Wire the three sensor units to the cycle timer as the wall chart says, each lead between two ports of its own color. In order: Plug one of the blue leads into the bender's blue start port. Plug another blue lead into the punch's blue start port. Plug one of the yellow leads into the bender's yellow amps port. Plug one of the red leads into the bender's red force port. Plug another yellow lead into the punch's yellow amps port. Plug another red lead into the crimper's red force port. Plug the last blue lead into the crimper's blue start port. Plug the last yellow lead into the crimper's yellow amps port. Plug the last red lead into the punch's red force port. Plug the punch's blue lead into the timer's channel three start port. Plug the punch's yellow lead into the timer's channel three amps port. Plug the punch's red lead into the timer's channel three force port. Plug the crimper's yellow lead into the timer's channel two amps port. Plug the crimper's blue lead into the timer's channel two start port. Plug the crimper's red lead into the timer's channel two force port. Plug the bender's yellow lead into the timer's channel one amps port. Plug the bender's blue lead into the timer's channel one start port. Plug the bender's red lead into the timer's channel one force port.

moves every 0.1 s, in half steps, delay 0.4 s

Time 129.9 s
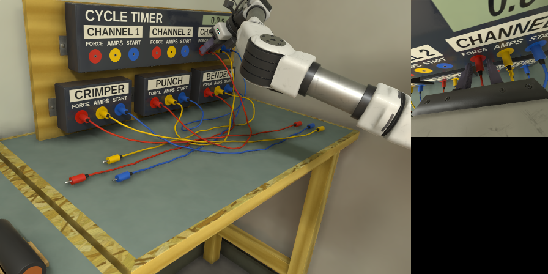C522 R511534539442564551566501575040e539521423

R604500487498536499500
R606506492500538497500
R606506492501540498500
R607508490500540500500
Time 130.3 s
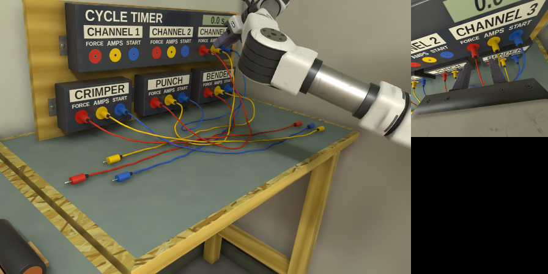C522 R524527531446564555572500570042e537518415

R606506489498538499500
R606506489500538497500e496522502
R606506489500540497500e498522506
R606506489498538499500e499520513
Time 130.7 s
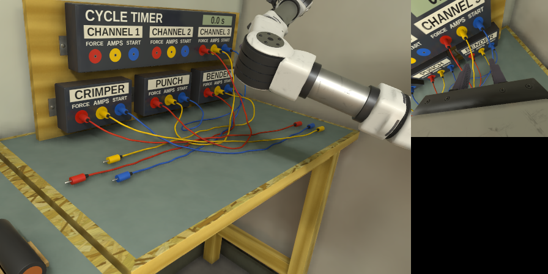C522 R547528528463564568588500548042e535520411

R604506487500538500500
R600512489501538498500
R591518490500538497500
R583528490498538499500
